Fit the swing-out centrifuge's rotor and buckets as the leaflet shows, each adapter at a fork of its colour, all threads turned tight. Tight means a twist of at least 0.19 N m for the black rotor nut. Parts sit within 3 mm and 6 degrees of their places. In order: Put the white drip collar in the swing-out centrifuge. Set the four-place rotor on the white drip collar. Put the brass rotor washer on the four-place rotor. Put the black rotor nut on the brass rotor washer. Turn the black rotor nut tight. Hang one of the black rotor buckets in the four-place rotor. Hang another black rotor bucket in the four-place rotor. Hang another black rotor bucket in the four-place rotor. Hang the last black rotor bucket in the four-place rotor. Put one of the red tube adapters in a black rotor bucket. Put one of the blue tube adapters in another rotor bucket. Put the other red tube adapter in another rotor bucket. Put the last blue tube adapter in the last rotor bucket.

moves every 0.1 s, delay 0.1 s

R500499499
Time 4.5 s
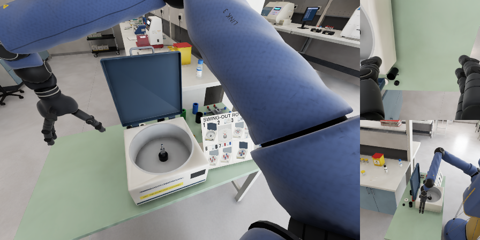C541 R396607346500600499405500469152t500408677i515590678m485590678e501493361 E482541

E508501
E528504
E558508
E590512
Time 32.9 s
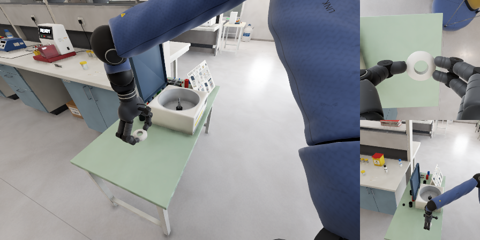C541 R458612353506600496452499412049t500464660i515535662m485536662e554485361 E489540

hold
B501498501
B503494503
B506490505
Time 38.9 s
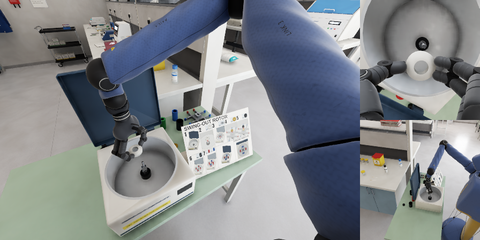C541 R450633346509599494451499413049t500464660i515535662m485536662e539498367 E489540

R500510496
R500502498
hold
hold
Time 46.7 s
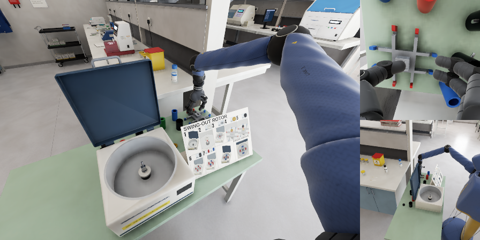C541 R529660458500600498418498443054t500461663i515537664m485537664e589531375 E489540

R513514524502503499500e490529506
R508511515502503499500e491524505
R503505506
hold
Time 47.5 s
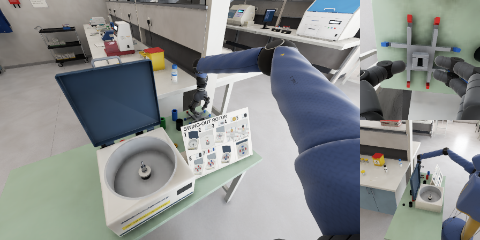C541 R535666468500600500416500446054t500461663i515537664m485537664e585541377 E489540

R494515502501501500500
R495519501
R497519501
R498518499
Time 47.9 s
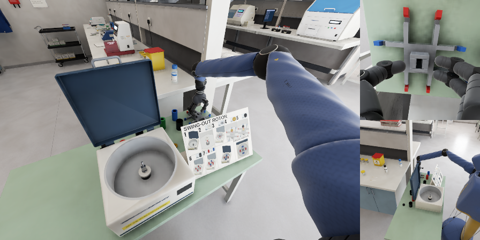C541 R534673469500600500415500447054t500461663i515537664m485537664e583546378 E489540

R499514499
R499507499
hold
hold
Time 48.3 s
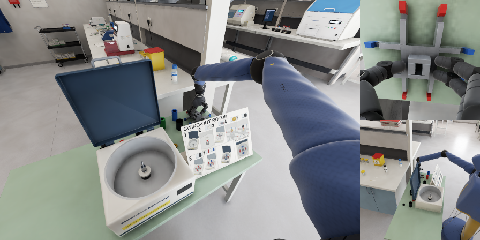C541 R533679470500600500415500447053t500461663i515537664m485537664e582550379 E489540

R500498498
Rt500502498i500496496m500496496
Rt500505496i500495496m500495496
hold
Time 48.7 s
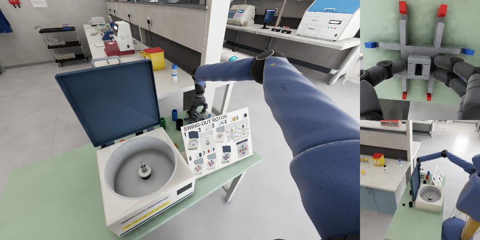C541 R533679470500600500415500447050t500462662i515535662m485535662e582550379 E489540

Ri500497499m500496499
Ri500494499m500495499
Rt500501500m500495500
Rt500502500i500495500m500495500
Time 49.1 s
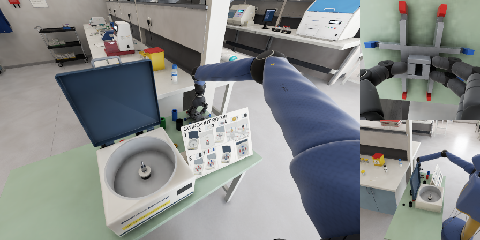C541 R533679469500600500415500447041t500466659i515530660m485530660e582550379 E489540

Rt500503500i500495500m500495500
Rt500502500i500500501m500495500
Rt500504499i500498499m500498499
Rt500509496i500494497m500494497
Rt500515494i500489495m500490495
Rt500515494i500488495m500489495
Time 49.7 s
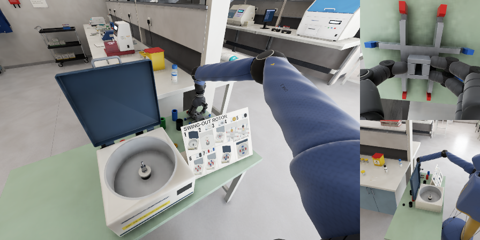C541 R533679470500600500415500447036t500468659i515527660m485526660e582550379 E489540

Rt500516494i500488495m500488495
R499497499t500515494
R499494499
R499490499
R499484499
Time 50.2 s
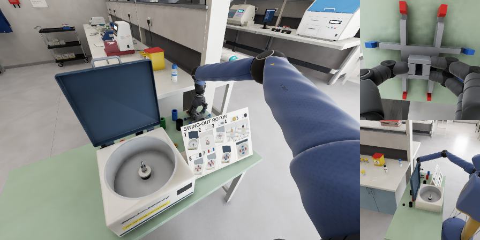C541 R533678469500600500415500447034t500469659i515526660m485526660e582550378 E489540

R499480498
R499478498
R500480499
R500487499
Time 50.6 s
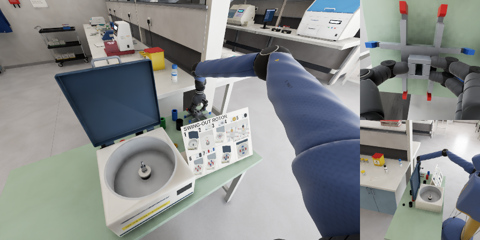C541 R533671469500600501415500447034t500469659i515526660m485526660e583546378 E489540

hold
R499497499
Re491503502
hold
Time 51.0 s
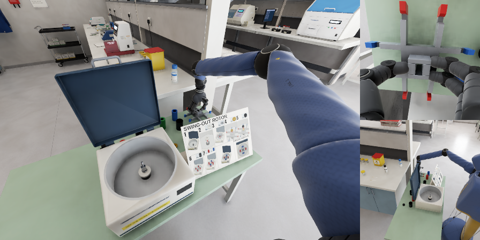C541 R533670469500600500415500447034t500469659i515526660m485526660e584545378 E489540

hold
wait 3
R500496498
hold
hold
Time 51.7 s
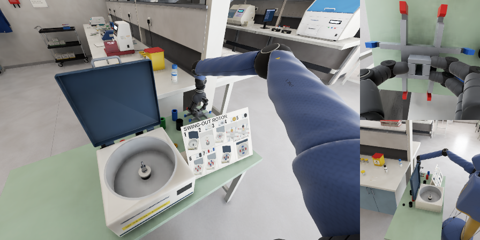C541 R533670469500600500415500447034t500469659i515526660m485526660e584545378 E489540

hold
R499486499
R499475501500498500500
R499462505500497501500e491484500
R499455508499496502500e489480499
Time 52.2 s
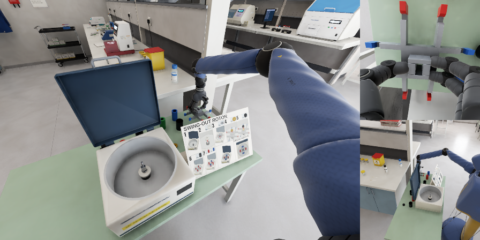C541 R533666470500600500416500446034t500469659i515526660m485526660e584542377 E489540

R497448506499495503500
R494446500500495503500
R490448487500494503500
R487452476500493502500
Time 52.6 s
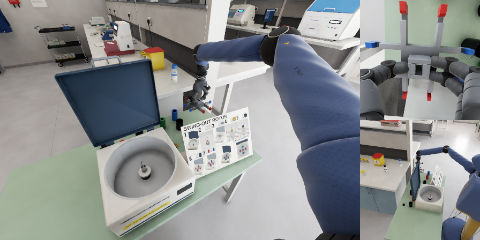C541 R532645472496600500420496440034t500469659i515526660m485526660e584531375 E489540

R485457467500492501500e516473489
R484462460500492500500e517476489
R483467456500491500500e517479489
R482471454500491500500e516481489
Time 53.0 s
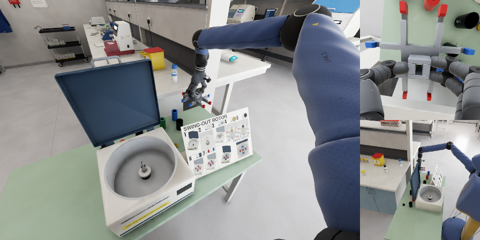C541 R526627459494600501427496431034t500469659i515526660m485526660e594518370 E489540

R482474453499491500500e513483490
R481476452499490500500e511484490
R481477451500490499500e509486491
R481478450500490499500e506484491
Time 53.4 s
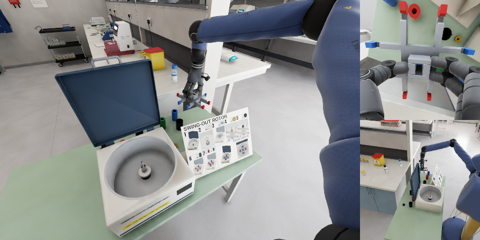C541 R519617439494600501438497422034t500469659i515526660m485526660e602508364 E489540

R480480450499490499500e500473488
R479481450499490499500e497473489
R479482450499490499500e498481492
R479485450499490499500e499487494
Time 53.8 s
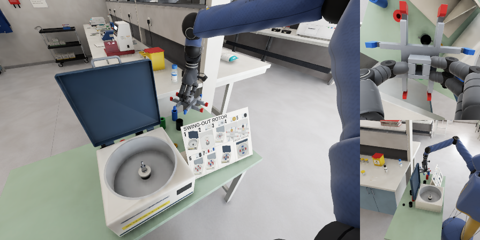C541 R511609418496600502450499413034t500469659i515526660m485526660e604498359 E489540

R478486450500490499500e496489495
R477488449500489499500e494490496
R475488449499488499500e490489498
R474490450499489499500e487490500
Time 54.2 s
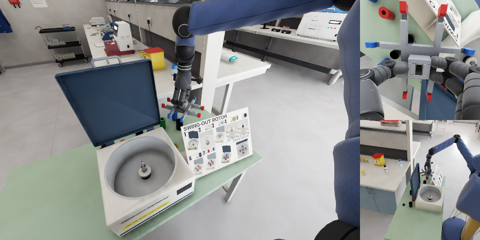C541 R502604397497600502465501406034t500469659i515526660m485526660e603491356 E489540

R473493451499489499500e484491501
R473495451499488499500e481493502
R471497451499487499500e477493503
R469501452499487499500e472494504
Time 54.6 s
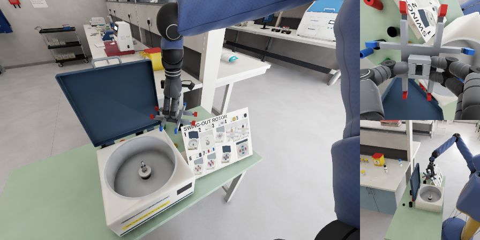C541 R491602376499600502482502402034t500469659i515526660m485526660e596486356 E489540

R467505454499487499500e468496507
R466508457499487499500e464499509
R464513460499486500500e460502509
R462517463499486500500e457506510
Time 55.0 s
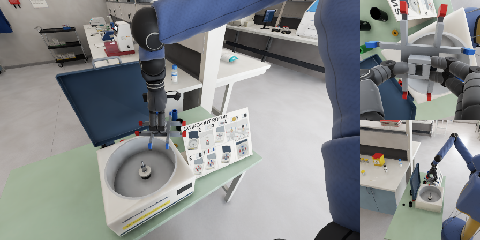C541 R478604356501600502501502400034t500469659i515526660m485526660e581483358 E489540

R462520466499486500500e454510511
R461524470500486500500e453513511
R461528474500486501500e453517511
R462530478499486501500e454520510
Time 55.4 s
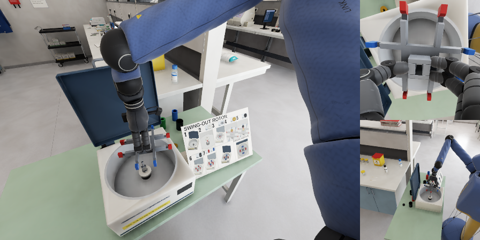C541 R462614342501600502523502403034t500470659i515526660m485526660e559486362 E489540

R466530483499486501500e458521508
R471529487500487501500e464521507
R480521492500489501500e476517505
R489513496500492501500e488511503
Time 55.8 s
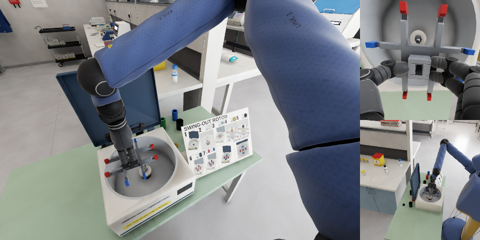C541 R448628334501600501542501409034t500470659i515526660m485526660e540494365 E489540

R496505499500496501500e497506502
Re502504502
hold
R499497499t500515492
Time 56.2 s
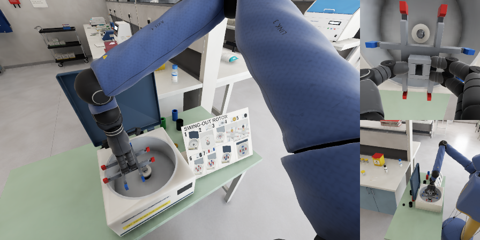C541 R445633333500600501549501413034t500470659i515526660m485526660e536497366 E489540

hold
hold
R507498503
R516498508501500500500
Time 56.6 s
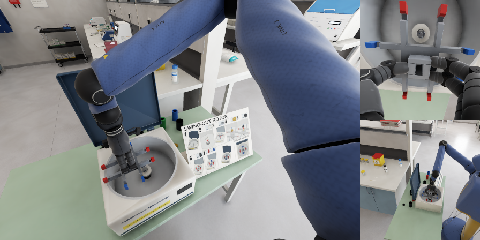C541 R445632333500600501549501413034t500470659i515526660m485526660e536497366 E489540

R521499511e524500503
R522501511e525501503
R518504509e520504504
R513508507e514507505
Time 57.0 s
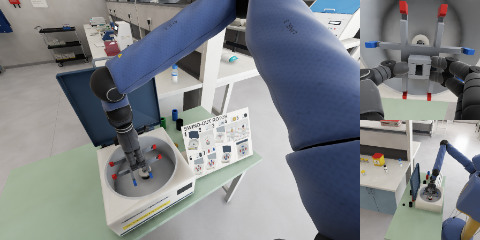C541 R453633338499600502549502413034t500470659i515526660m485526660e545497367 E489540

R506515503e504512506
R501520500e498516507
R499519499e496516507
R499516499e497514506
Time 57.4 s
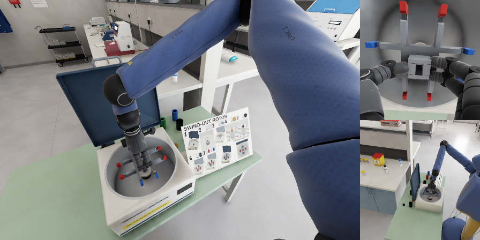C541 R457641340499600502549502413034t500470659i515526660m485526660e547502370 E489540

R500511498e498510504
R500509498e499508503
R499509499e500509504
R499512499e498511504
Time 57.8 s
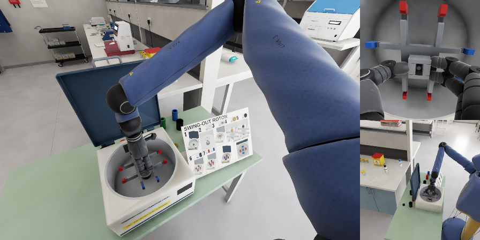C541 R457647340500600502549502413034t500470659i515526660m485526660e545506371 E489540

R499512499e498511504
R500509498e499509503
R500503499e501505502
Re502502501
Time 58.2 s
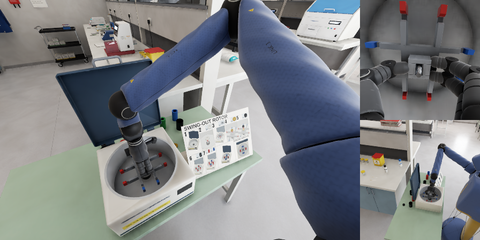C541 R457653340500600502549502413034t500470659i515526660m485526660e543511373 E489540

R499498499
hold
R499499499t500511495i500491497m500490497
Rt500504498i500497499m500497499
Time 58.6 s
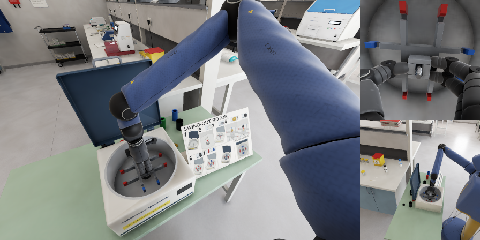C541 R457654340499600502549502413034t500470658i515526660m485526660e543511373 E489540

Rt500499500i500501500m500501500
Rt500498500i500502500m500502500
Rt500497500i500503500m500503500
Rt500496500i500504500m500504500
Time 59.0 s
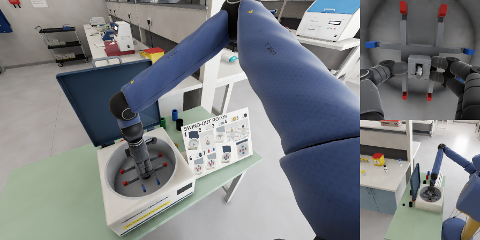C541 R457654341499600502549502413038t500467659i515528660m485528660e543511373 E489540

Rt500494502i500507501m500508501
Rt500497501m500506501
Rt500499501i500504501
hold
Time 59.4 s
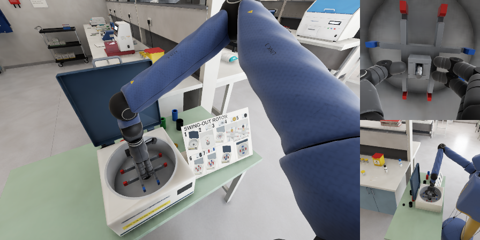C541 R457654341499600502549502413050t500462660i515535661m485535661e543511373 E489540

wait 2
R500489498
R500479499t500501499e509485496
R503471501500501501500t500503499i500498500m500498500e516480494
R508468504499504500500t500501499i500499500m500499500e522480494
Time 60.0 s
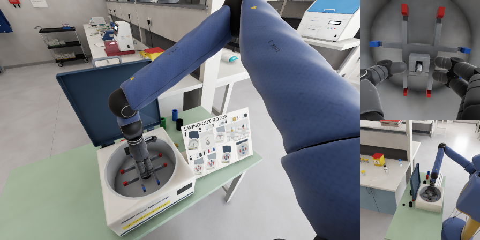C541 R457650340499600502549502413049t500463660i515535661m485535661e545508372 E489540

R517465511497508499500t500502499i500498499m500498499e534481494
R525463517496510499500t500504499i500497499m500497499e545483493
R529463523496512499500t500506498i500495498m500495498e550484491
R531465527496512499500t500499500i500500499m500500499e549486490
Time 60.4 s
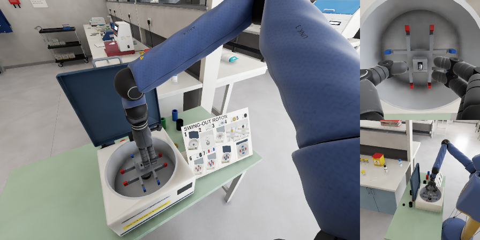C541 R465635345499600499540499408045t500466659i515533660m485533661e559499369 E489540

R530468532496511499500i500502500m500502500e546489490
R528472537497510499500e541492490
R525479541498507500500e534497492
R522485546499503501500e528500494
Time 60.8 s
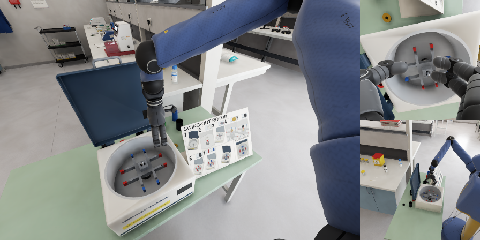C541 R477621360499600493524494403045t500466658i515533660m485533660e579493364 E489540

R517494550500500501500e519505498
R512503551502497502500e512511502
R508513550503495503500e508514505
R506522547504493504500e504517507
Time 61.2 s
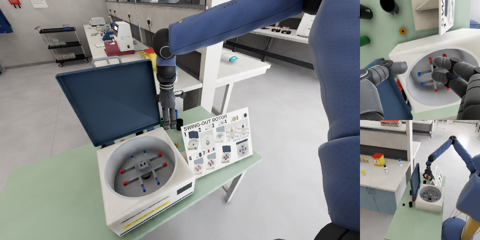C541 R485618382496600492523493403046t500465659i515534660m485534660e589495363 E489540

R505533540504491503500e500522510
R504541531504490502500e498525512
R504548519504491501500e497528513
R505552509504492501500e497531513
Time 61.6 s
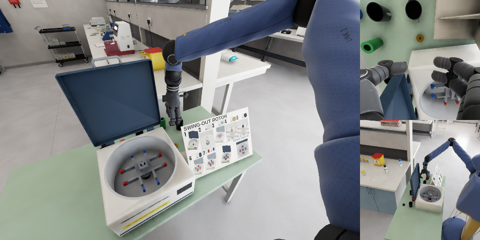C541 R488632400492600495536498407046t500465659i515534660m485534660e589503367 E489540

R505554500503493500500e496533513
R505553494502494499500e496532512
R504550491501495499500e494531511
R505545490501497499500e496528509
